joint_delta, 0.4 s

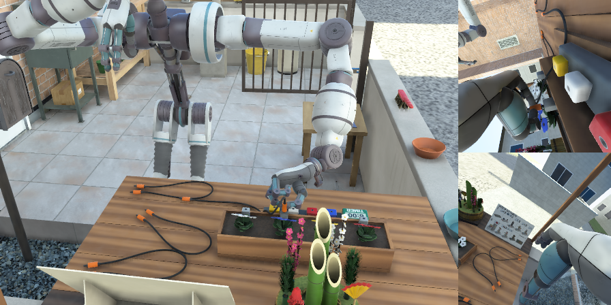R joints 120 21 -63 112 70 -114 81, 596 68 566, 1 0 -100, 100 0 1, 119, tips 21 -14 152, 30 130 154, 6 130 155. L joints -36 99 11 94 49 46 -43, 660 553 138, 96 -2 -29, -2 99 -14, 0, tips 23 -42 133, 27 -69 135, 9 -55 79. Torso joints 497. Camera 1709 598 926, -85 -17 -50, -19 98 -2

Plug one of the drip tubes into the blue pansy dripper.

R501498499496499501498500 L414529539473561564485499t506471483i506527481m500500500
